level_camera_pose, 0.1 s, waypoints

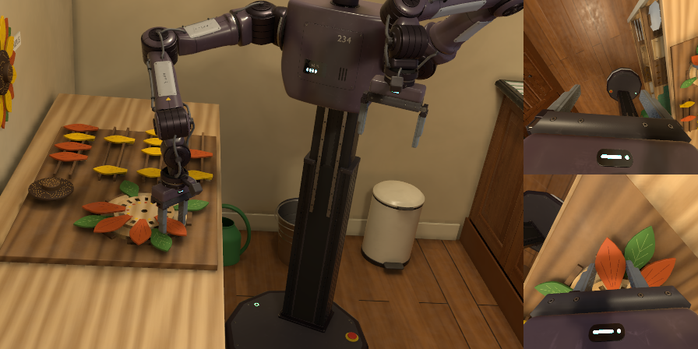R -141 924 1444, 0 100 0, -67 0 -74, 54. L 333 559 1304, 0 100 0, -93 0 37, 110. Base. Camera 980, 5 46 88, 99 -10 0
R465731611500600500433500426054 L583640576500600500407500537110 B500500500

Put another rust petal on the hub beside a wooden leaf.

R465731611500600500433500425043
